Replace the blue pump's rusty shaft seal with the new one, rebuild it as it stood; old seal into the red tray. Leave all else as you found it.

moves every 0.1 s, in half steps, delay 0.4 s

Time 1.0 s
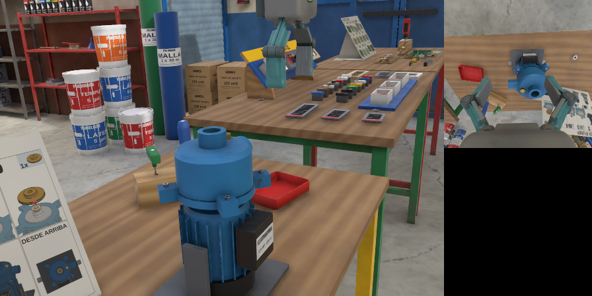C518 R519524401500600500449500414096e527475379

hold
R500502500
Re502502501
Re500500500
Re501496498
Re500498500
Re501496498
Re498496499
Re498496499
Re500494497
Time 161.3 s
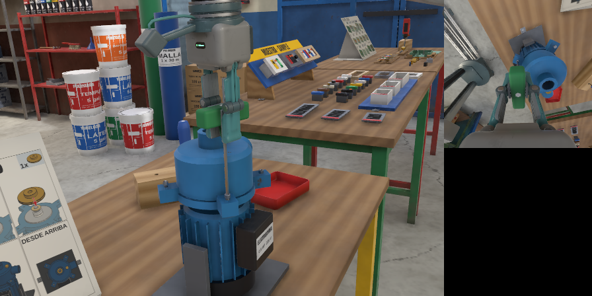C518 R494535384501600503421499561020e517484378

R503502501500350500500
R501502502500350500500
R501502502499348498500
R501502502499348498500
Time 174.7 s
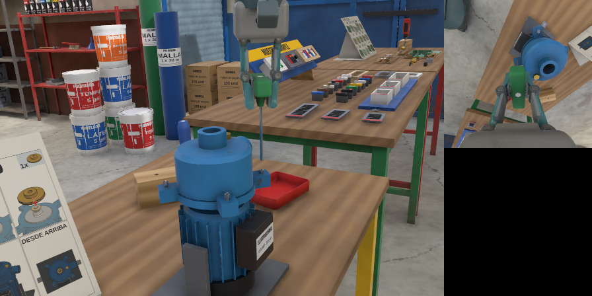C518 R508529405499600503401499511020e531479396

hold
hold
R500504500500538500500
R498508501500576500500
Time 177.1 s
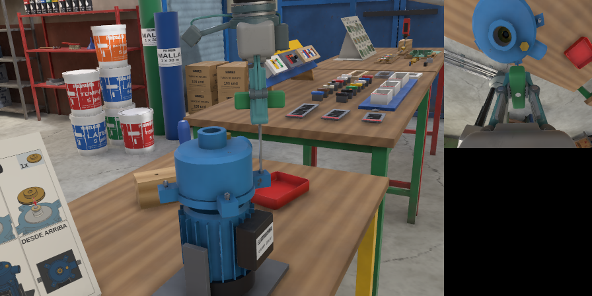C518 R508536408503600502487498599020e529485398

R502508499500348500500
R502508499499348498500
R500508500499348498500
R501508502499348498500
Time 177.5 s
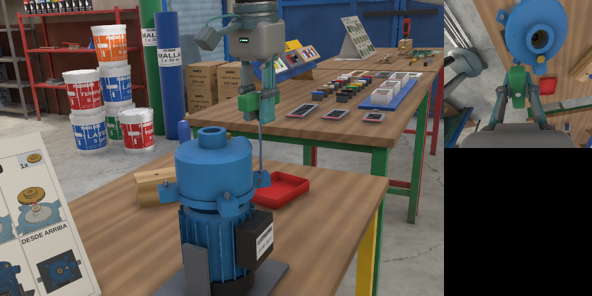C518 R508536408501600504417499555020e530485397

R501508502499348498500
R501508502500348500500
R501508502500348500500
R501508502500348500500
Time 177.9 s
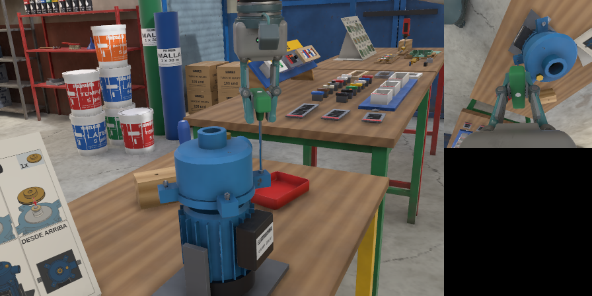C518 R508536408498600503404499470020e532485397

R500508500499348498500
R498506501499348498500
R498506501499348498500
R498506501500348500500
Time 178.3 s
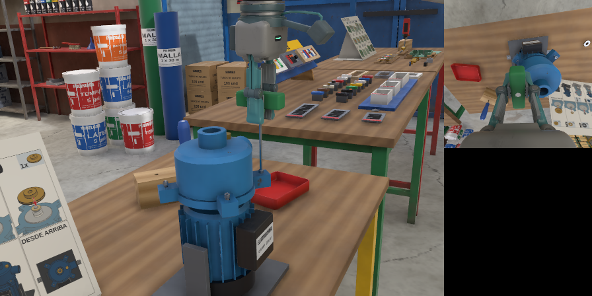C518 R509536408496600501462499407020e533485399

R498506501500348500500
R498504501500348500500
R498504501499348498500
R498504501499348498500
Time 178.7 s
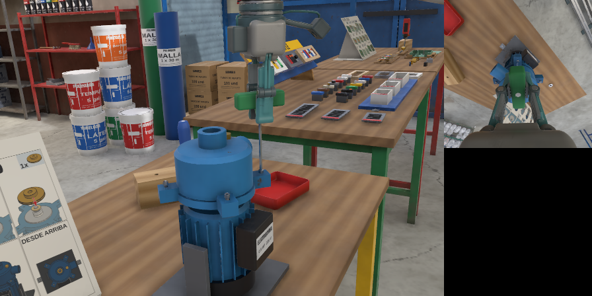C518 R508536408498600498547499412020e532484400

R497504499500348500500
R499502498500348500500
R499502498500350500500
R499502498499362498500
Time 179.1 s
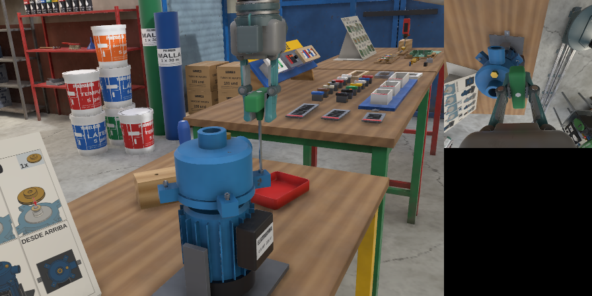C518 R508536409501600497598499481020e530484401

R499500498499382498500
R499492498499422498500
R500484500500466500500
R500482500500524500500
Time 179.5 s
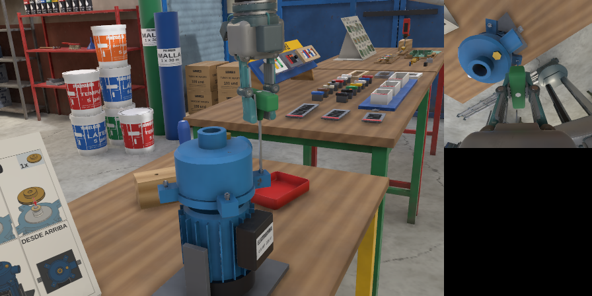C518 R508536408503600499579499562020e529484400

R501488502500574500500
R501496502498614501500
R503500501500634500500
R502500499500644500500
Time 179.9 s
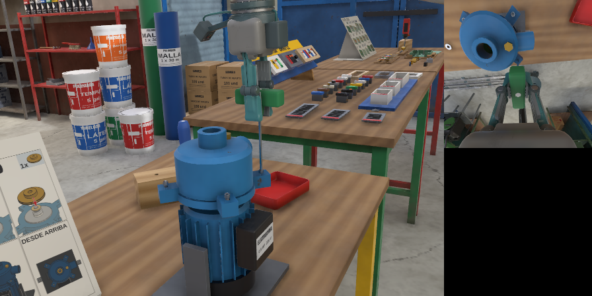C518 R508534408503600499558499581020e529483400

R502498499500648500500
R502498499500650500500
R503500501500650500500
R502500499500650500500
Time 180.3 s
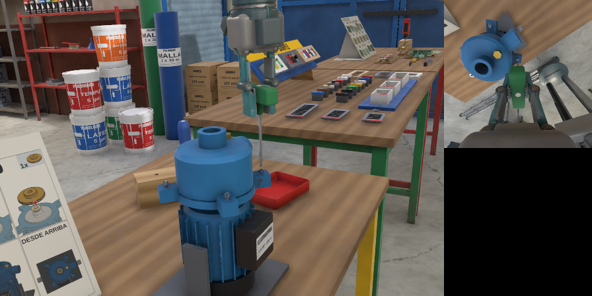C518 R508533408502600497597499523020e530482401

R502500499500650500500
R501500497500652500500
R501500497500652500500
R499500498500650500500
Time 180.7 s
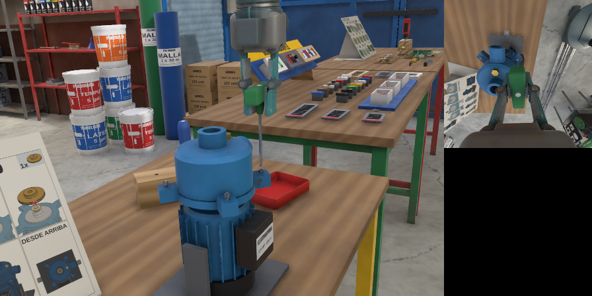C518 R508533408499600497580499440020e531482401

R499500498500650500500
R499500498500650500500
R499500498500650500500
R499498498500650500500
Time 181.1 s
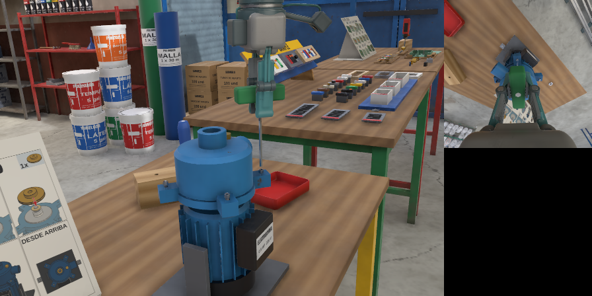C518 R508533408497600499503499400020e533482400

R499498498500650500500
R499500498500652500500
R498500501500652500500
R498500501500652500500
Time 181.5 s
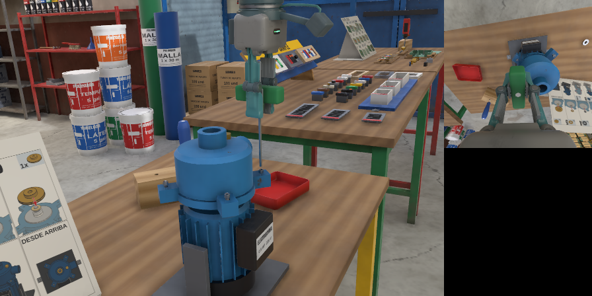C518 R508533408497600502425499434020e532482398

R498500501500650500500
R498500501500650500500
R498500501500650500500
R499502503500650500500
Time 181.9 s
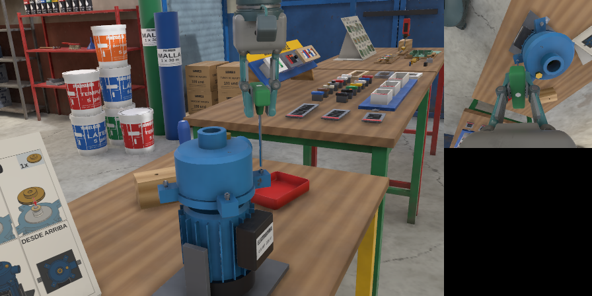C518 R508533408500600503401499516020e531482397

R499502503500648500500
R499504503500632500500
R501504502500608500500
R500510500500568500500
